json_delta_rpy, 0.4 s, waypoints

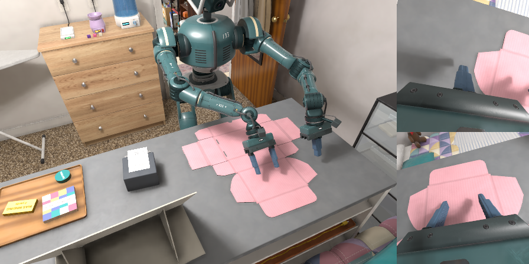R 699 34 49, 72 11 -69, 15 -99 0, 70. L 684 257 49, 45 7 -89, 14 -99 -1, 0. Base. Camera 1260 -352 805, -73 17 -66, 25 97 -3

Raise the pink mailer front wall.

{"right": {"position": {"x": 9.3, "y": -13.3, "z": -22.1}, "rotation": {"roll": 0.0, "pitch": 0.0, "yaw": -2.5}}, "left": {"position": {"x": 21.3, "y": -12.2, "z": -25.1}, "rotation": {"roll": 0.0, "pitch": 0.0, "yaw": -2.5}}, "base": {"forward": 0.1, "left": 0.1, "turn_left": 0.0}}
